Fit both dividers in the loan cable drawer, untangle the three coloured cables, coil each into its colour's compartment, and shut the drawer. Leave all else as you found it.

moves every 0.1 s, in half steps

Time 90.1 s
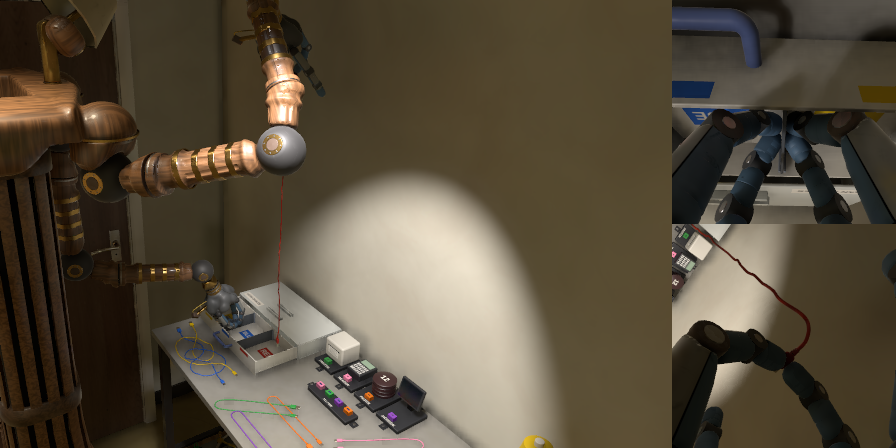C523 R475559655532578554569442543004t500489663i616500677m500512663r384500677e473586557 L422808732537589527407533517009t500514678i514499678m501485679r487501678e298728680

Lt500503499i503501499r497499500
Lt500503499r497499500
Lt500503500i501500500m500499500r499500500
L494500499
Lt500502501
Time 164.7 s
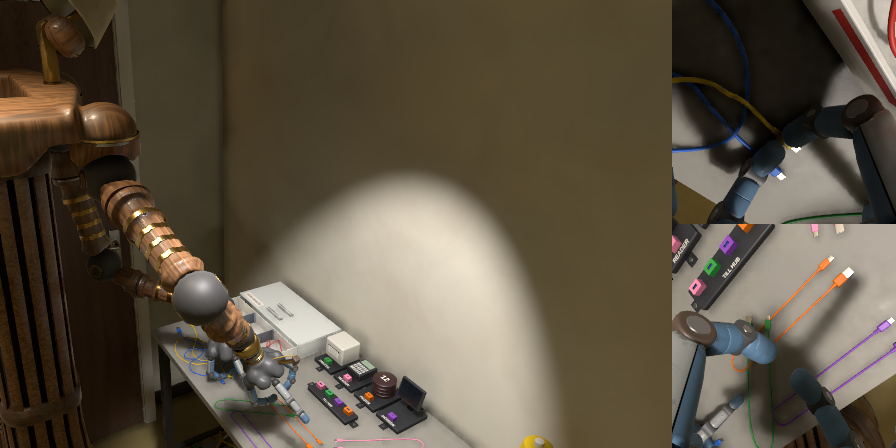C523 R477782595541588525428548449024t500478663i646500658m500522663r354500657e439648502 L427819661505600504576493565005t500512661i638500664m500487660r360500662e323725677

Lt500497498i494500505m500505497r508500506
Lt500496498i495500504m500506497r508500506
Li496500503m500507496r508500505
Lt500495497i495500503m500508495r508500505
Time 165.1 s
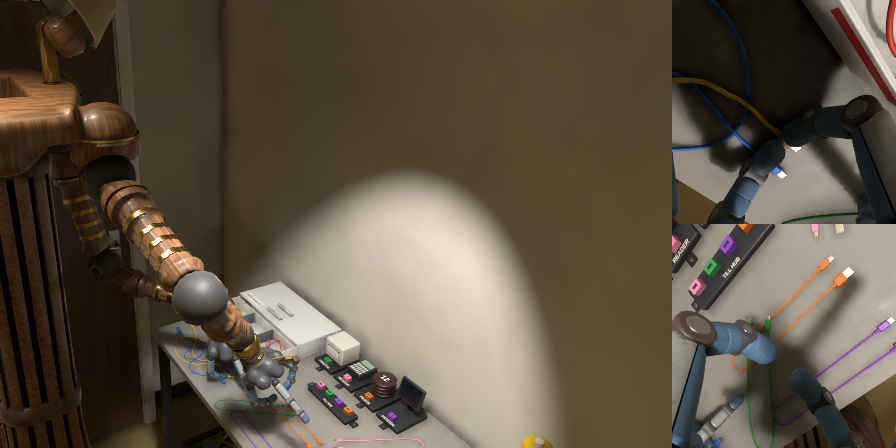C523 R477782595541588525428548449024t500478663i646500658m500522663r354500657e439648502 L427818661505600505576493565005t500512662i635500667m500488661r366500666e323725676

L497498500i495500504r508500505
L497486502i494500504r508500505
L495472504500498500500t500494496i492500505m500508494r508500505
L491458505498492497500r508500505
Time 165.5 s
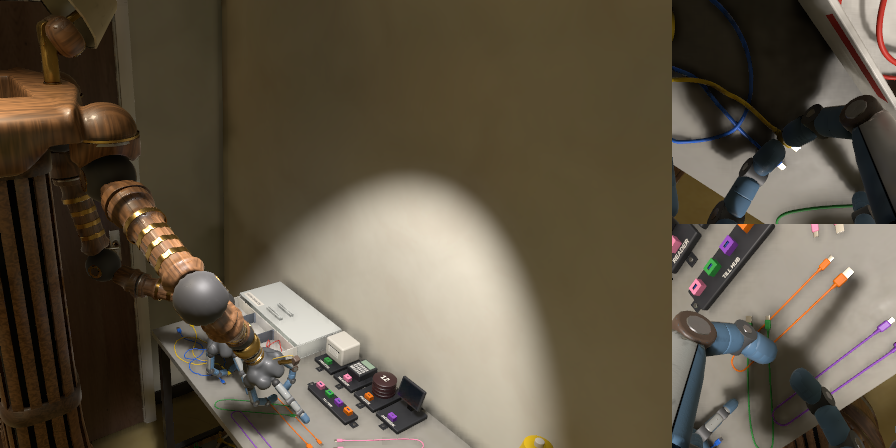C523 R477782595541588525428548449024t500478663i646500658m500522663r354500657e439648502 L427814661506600504575493566005t500512662i628500671m500488661r374500671e322725677

L485448510495484494500i495500503r508500504
L475450520492476493500i495500503r508500504
R494498502t500501500m500499500 L467452526488466492500i495500503m500509494r507500503
R484500512498498501500 L464454531484460490500
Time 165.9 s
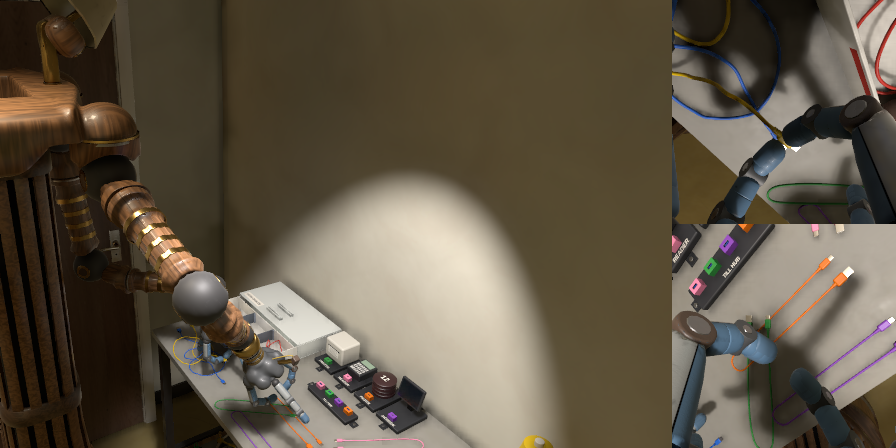C523 R476782596541588525428548449024t500478663i646500658m500522663r354500657e438649502 L422803665512599499558494581004t500512663i623500674m500488661r383500676e311727679

R474504526497498502500e510514515 L461454534484458490500
R458508541495496504500e509528521 L458456534483456491500
R444512552495494507500e514536530 L459456535480456491500
R433516561493494508500e518544539 L459458535481456492500
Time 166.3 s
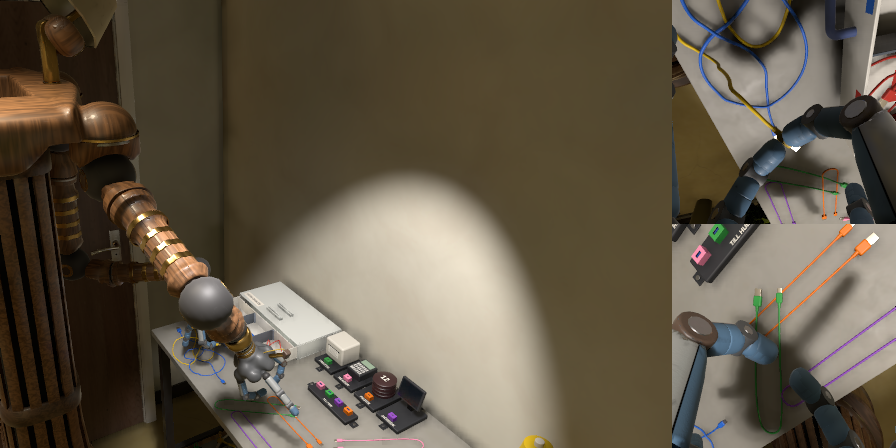C523 R466784605536590524429543445023t500479663i646500658m500521663r354500657e441654507 L413793672522597491528503596004t500512663i622500675m500488662r384500676e295728680

R430516566493494508500e523546548 L459462535482456494500e442498511
R428516570493494508500e526546556 L459470535485456497500
R428516567493494508500e526544558 L459476538484454500500
R430516566495492509500e524544563 L457482539486454501500
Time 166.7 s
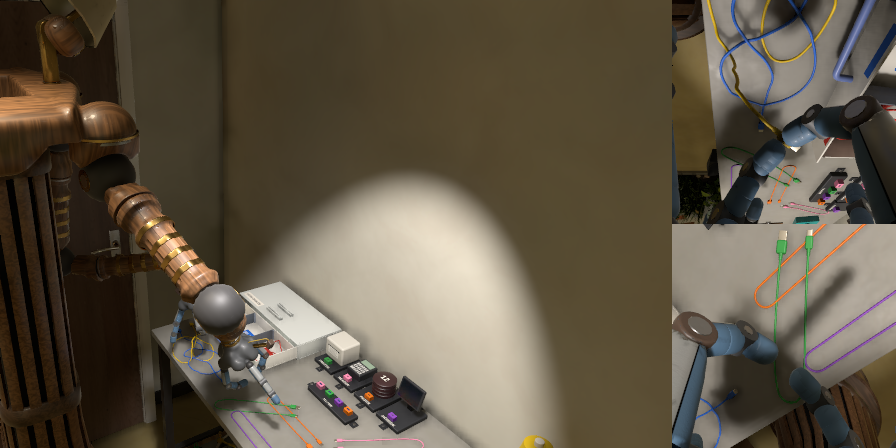C523 R450788620529593521429536439023t500479663i646500658m500521663r354500657e445665519 L405787680528595488493515599004t500512663i622500675m500488662r384500676e283727682

R428516567493492511500e521546565 L459486538488454502500
R428516567492492509500e516548569 L460488537490454503500
R427516566495492509500e512548570 L459488535490456503500
R428516567495494509500e509548569 L459488535490456503500
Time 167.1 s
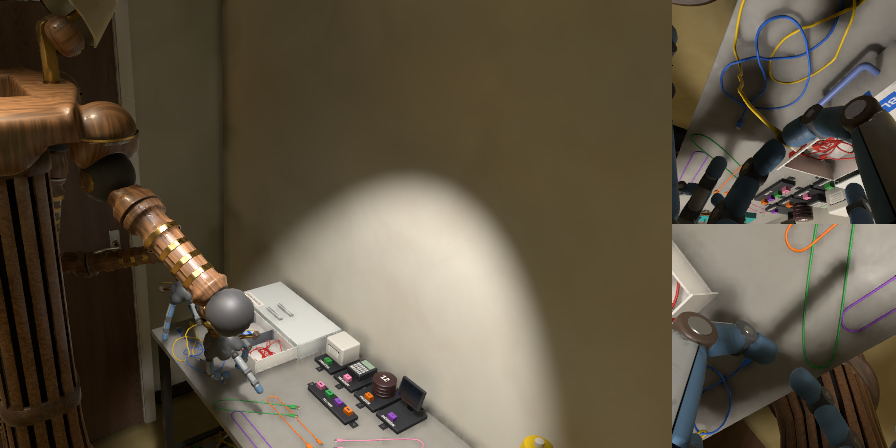C523 R434793635521596518431527433023t500479663i646500658m500521663r354500657e448675533 L396784688530595490459522588004t500512663i622500675m500488662r384500676e273725680

R430516566495494509500e505548573 L462490536490458503500
R433514561496492508500e500544567 L467490532491464502500t500495497m501509493
R443512553497494505500e496538559 L472492525493470501500
R457508539497496505500e495528545 L477494519493478501500
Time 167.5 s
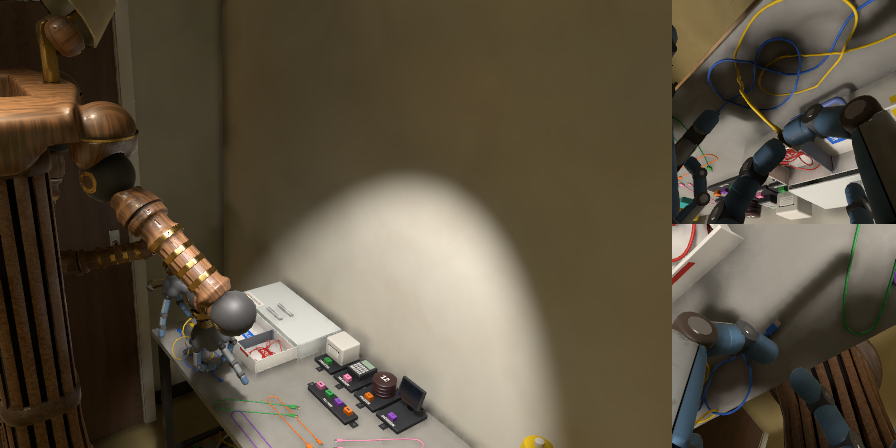C523 R420796647515598515432521429023t500479663i646500658m500521663r354500657e448686548 L389782695531595492437527573003t500513664i622500675m501490660r384500676e266724677

R470504527 L484494512496484501500t500493495
R484502512501498502500 Lt500492494m500506497
Lt500492493m500503500
R499500498500500500500
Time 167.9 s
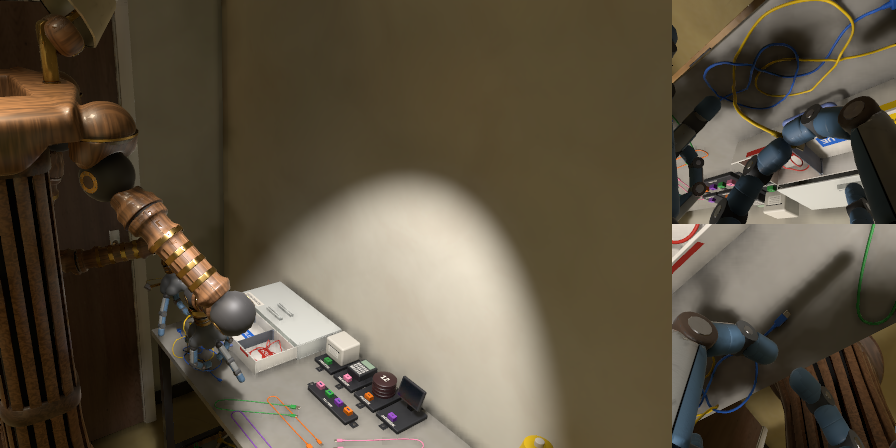C523 R417796650514598515433520429023t500479663i646500658m500521663r354500657e448688552 L388782696531595492433528569000t500512664i622500675m501496655r384500676e265723676

Lt500495495i501500499m499498504r497500499
Lt500495496i503500498r495500498
R498498501 Lt500495497i502500498m499501501
Lt500499501i524500483m500496506r472500482
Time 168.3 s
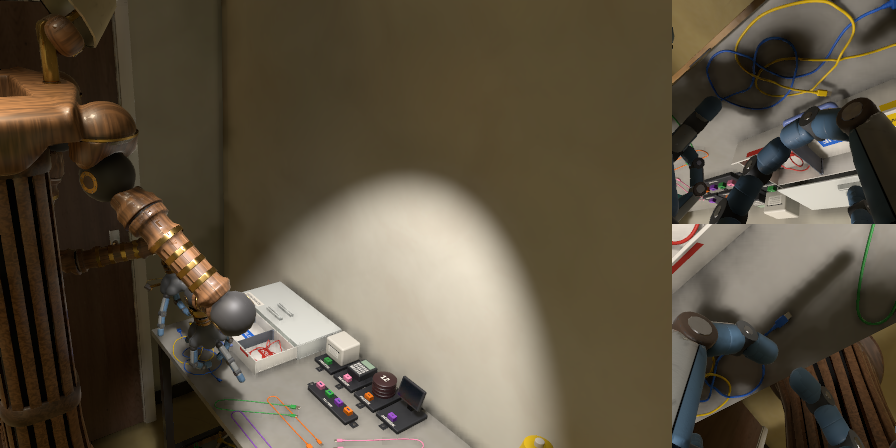C523 R418796650514598515433520429023t500479663i646500658m500521663r354500657e448688552 L388782696531595492433528569000t500509662i624500673m500494658r379500675e265723676

Lt500496500m500499505
Lt500496500m500500504
Lt500498498i505500495m500501500r494500495
Lt500497497i499500501m500503498r501500501
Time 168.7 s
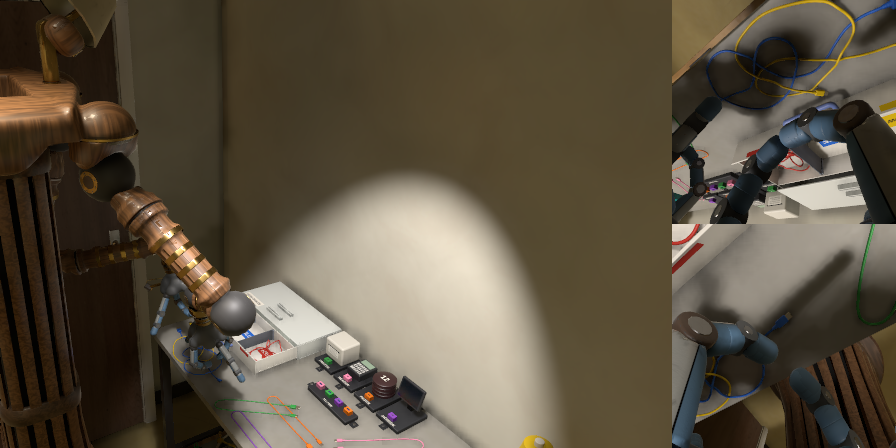C523 R418796650514598515433520429023t500479663i646500658m500521663r354500657e448688552 L388782696531595492433528569000t500509664i644500659m500492662r355500658e265723676

R498498501 Lt500496497i496500504r504500503
Li497500503r505500504
Li497500503r504500504
Li497500502r506500504
R504496489 L499502498498494501500t500500498i499500500m500500499r504500503
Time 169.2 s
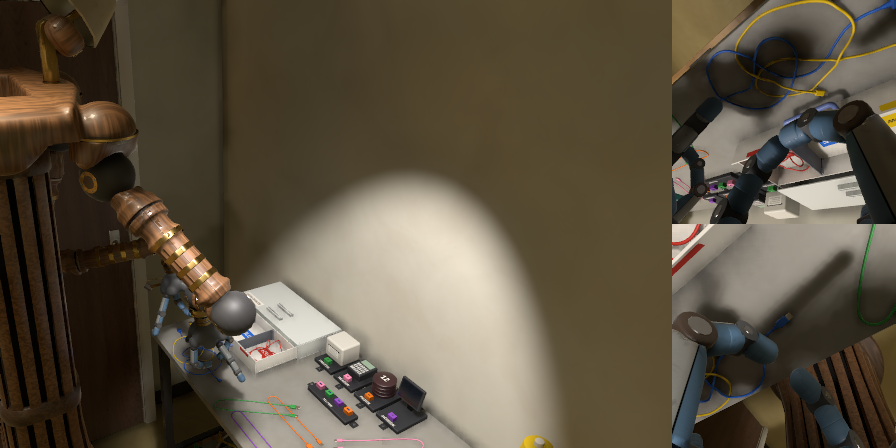C523 R418796650514598515433520429023t500479663i646500658m500521663r354500657e448688552 L388782696531595492433528569000t500508664i639500664m500492662r360500663e265723676

R516492475 L503508498498488504500t500506499i504500497m500494500r498500498
R532486454 L508514497496480508500t500511499i507500494m500489501r494500495
R547482437e517448441 L511518494495470509500t500511500i507500495m500488502r492500494
R559478420e514434428 L514524492493460511500t500507500m500492501r493500495
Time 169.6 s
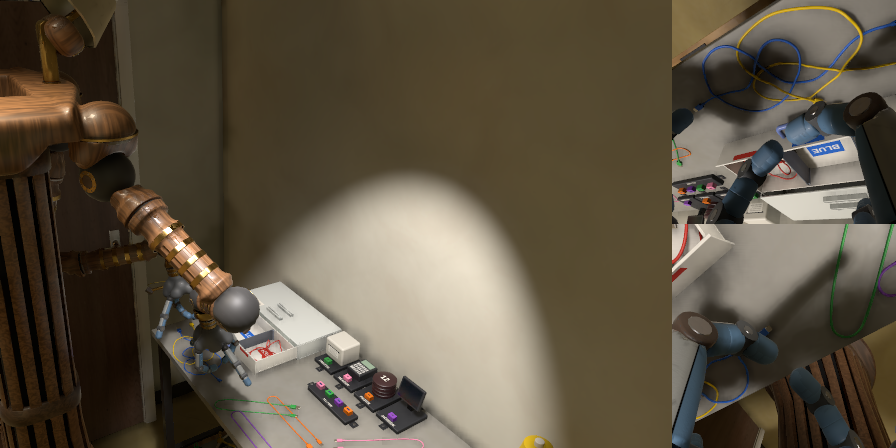C523 R425794641514598515433520429023t500479663i646500658m500521663r354500657e451680544 L390785695527596493422526557014t500518663i644500659m500484663r364500666e269724676

R564476408e514420422 L515528490493454513500t500502500m500497500r495500496
R569474404e511412424 L518530491494452515500r494500495
R569474404e508410430 L517532492496452514500r494500495
R568472405e504408435 L516532495497452512500
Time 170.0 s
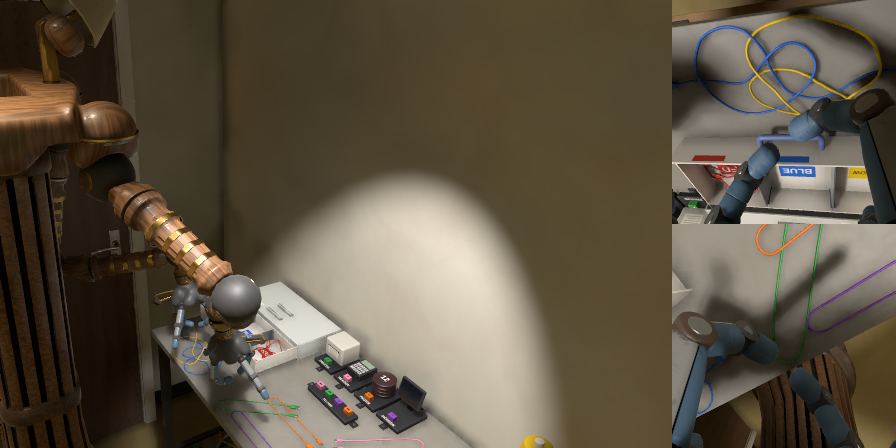C523 R441788620514598515433520429023t500479663i646500658m500521663r354500657e453661526 L394792693519598497404519523019t500520663i645500658m500480663r356500660e278726675

R568472405e483424427 L515530493497452512500
R561474413e451456416 L514526492497456512500
R553478425e455464431 L512522493499462508500
R541484442e481462464 L508518494499470506500
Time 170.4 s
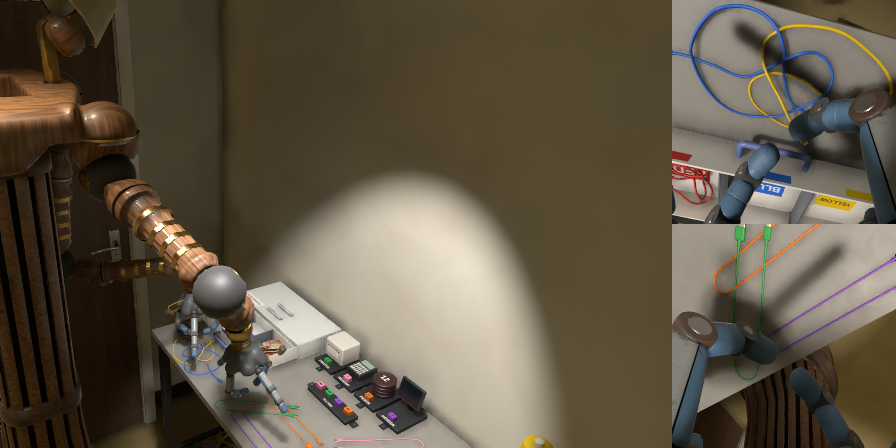C523 R455783600514598515433520429023t500479663i646500658m500521663r354500657e446648510 L398799692510599501401510489019t500520663i645500658m500480663r355500659e287727676

R527488460e498466484 L503512498501480504500
R513492482e501482494 L503506500500490503500
hold
R497498500
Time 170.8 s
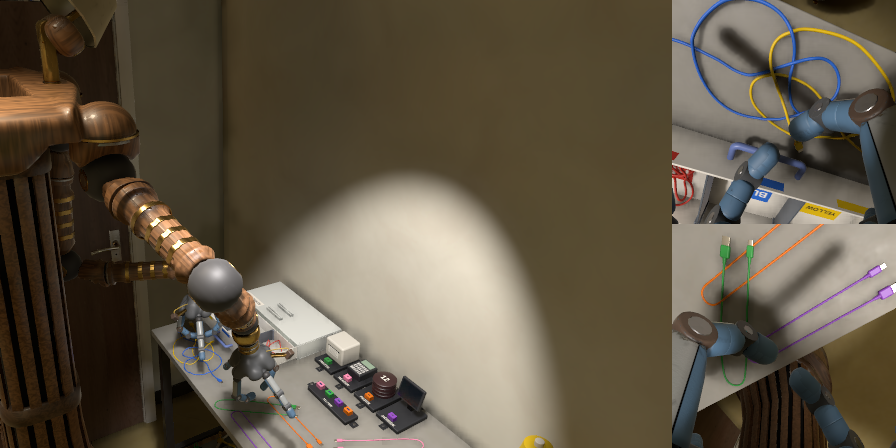C523 R460782595514598515433520429023t500479663i646500658m500521663r354500657e445643507 L399801691507600502403507479019t500520663i645500658m500480663r355500659e290727677

hold
hold
hold
hold
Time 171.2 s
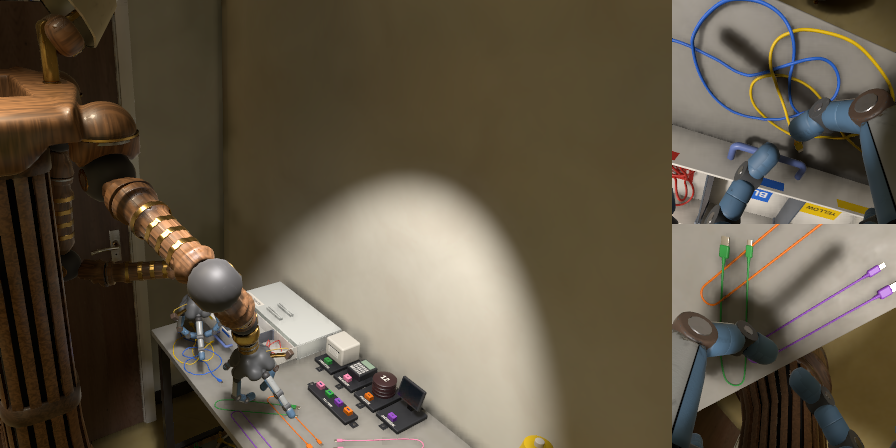C523 R460782595514598515433520429023t500479663i646500658m500521663r354500657e445643507 L398801691507600502403508479019t500520663i645500658m500480663r355500659e289727677

R496500501
hold
R497498500
L497498500
hold
L497502500
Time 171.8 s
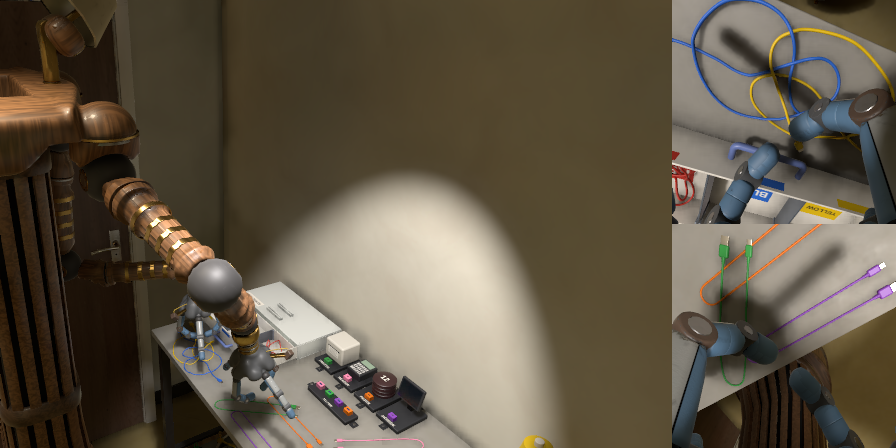C523 R460782595514598515433520429023t500479663i646500658m500521663r354500657e445644507 L398800691508600502403508479019t500520663i645500658m500480663r355500659e289727677

L500514500
L501530502
L501542502
L501548502
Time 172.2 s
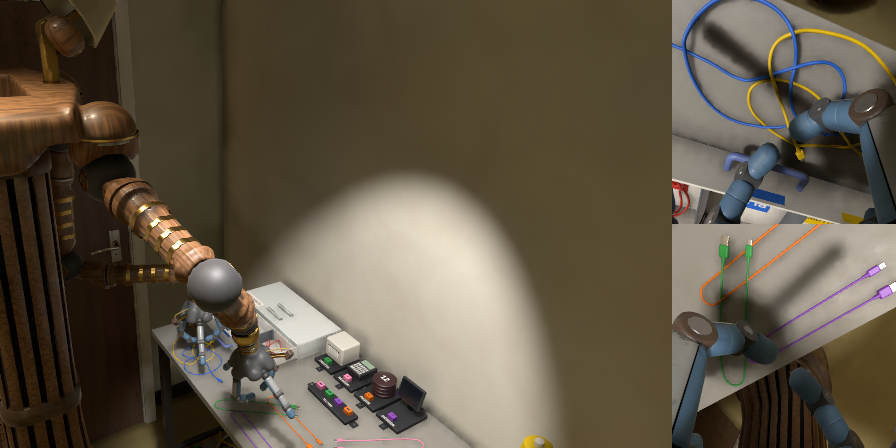C523 R460782595514598515433520429023t500479663i646500658m500521663r354500657e445644507 L399807691507600501403507479019t500520663i645500658m500480663r355500659e291727677

L501544502
L500536500
L500528500
L498520501
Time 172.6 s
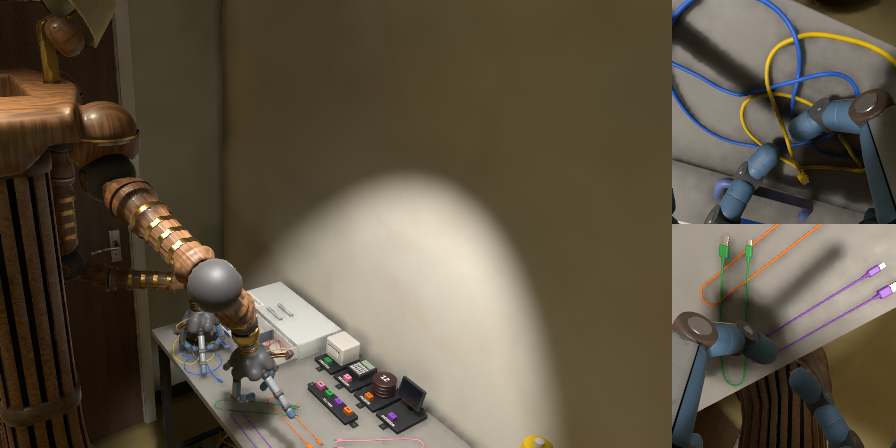C523 R460782595514598515433520429023t500479663i646500658m500521663r354500657e445644507 L400816691507600501403507479019t500520663i645500658m500480663r355500659e293728678

hold
hold
hold
Lt500496500m500504500
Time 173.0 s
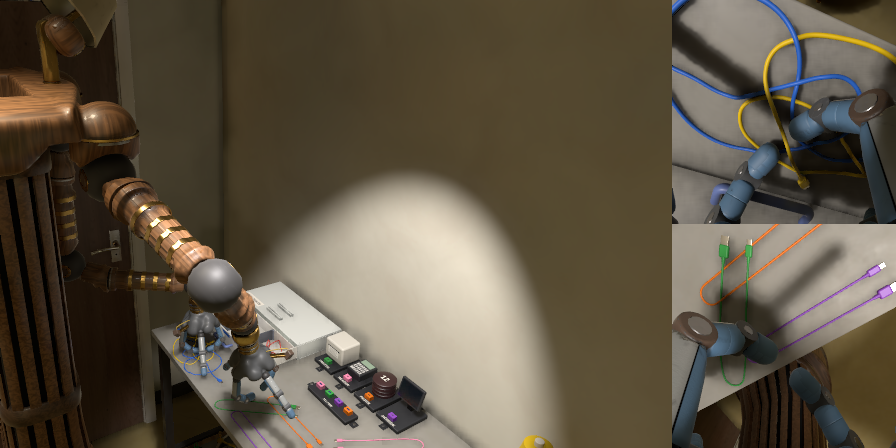C523 R460782595514598515433520429023t500479663i646500658m500521663r354500657e445644507 L400817691507600501403508479019t500520663i645500658m500481663r355500659e293728678

Lt500495500m500505500
Lt500495500
Lt500495500m500505500
Lt500495500m500505500
